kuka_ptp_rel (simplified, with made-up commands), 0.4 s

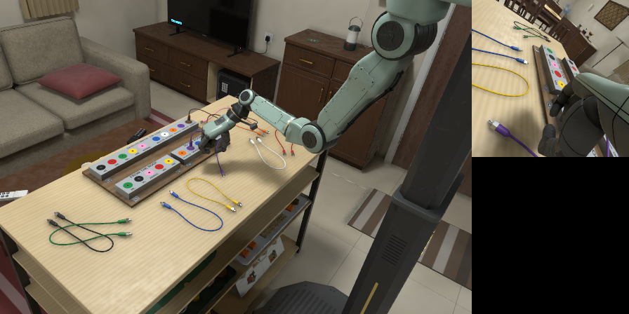R joints 11 17 75 40 -78 -77, 629 36 65, 8 6 -99, 48 87 9, 7, tips 22 38 128, 24 75 130, 8 52 90, -13 48 80. Torso joints 772. Base. Camera -179 964 931, 49 -65 -58, -76 -64 9

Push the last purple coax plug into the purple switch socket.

PTP_REL {A1 2.75, A2 6.99, A3 -14.54, A4 3.31, A5 -6.19, A6 4.97}
